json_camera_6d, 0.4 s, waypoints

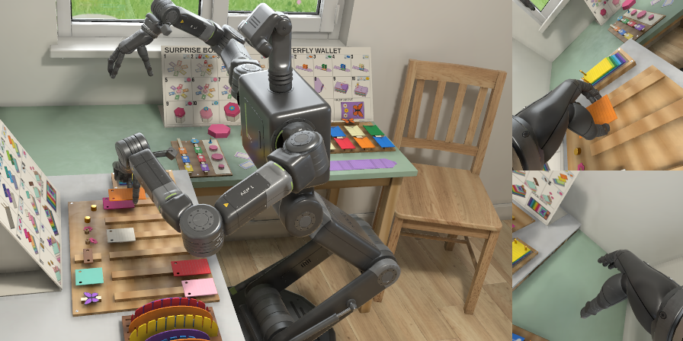R -389 -304 2054, -10 86 50, -94 8 -33, 96, tips 15 -12 123, 21 106 124, 4 106 125, -13 107 122, -28 104 102. L -339 60 1825, -10 85 51, 26 52 -82, 52, tips 15 -13 124, 24 -80 125, 6 -80 125, -10 -42 56, -22 -42 51. Base. Camera 1060, 10 -86 -50
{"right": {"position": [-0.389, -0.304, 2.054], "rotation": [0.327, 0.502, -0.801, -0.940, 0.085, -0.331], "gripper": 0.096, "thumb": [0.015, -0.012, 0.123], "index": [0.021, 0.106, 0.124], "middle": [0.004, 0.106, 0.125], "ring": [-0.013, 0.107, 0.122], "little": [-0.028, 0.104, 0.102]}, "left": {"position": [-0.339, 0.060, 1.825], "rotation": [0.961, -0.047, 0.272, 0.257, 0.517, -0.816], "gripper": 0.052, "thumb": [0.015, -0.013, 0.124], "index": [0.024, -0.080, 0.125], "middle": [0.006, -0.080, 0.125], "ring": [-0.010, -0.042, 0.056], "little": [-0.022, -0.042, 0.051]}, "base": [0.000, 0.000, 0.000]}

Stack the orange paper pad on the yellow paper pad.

{"right": {"position": [-0.389, -0.304, 2.054], "rotation": [0.327, 0.503, -0.800, -0.940, 0.084, -0.331], "gripper": 0.096, "thumb": [0.015, -0.012, 0.123], "index": [0.021, 0.106, 0.124], "middle": [0.004, 0.106, 0.125], "ring": [-0.013, 0.107, 0.122], "little": [-0.028, 0.104, 0.102]}, "left": {"position": [-0.337, -0.009, 1.891], "rotation": [0.963, -0.043, 0.265, 0.248, 0.519, -0.818], "gripper": 0.037, "thumb": [0.017, -0.043, 0.118], "index": [0.022, -0.064, 0.123], "middle": [0.006, -0.066, 0.122], "ring": [-0.010, -0.043, 0.056], "little": [-0.021, -0.041, 0.052]}, "base": [0.000, 0.001, 0.000]}
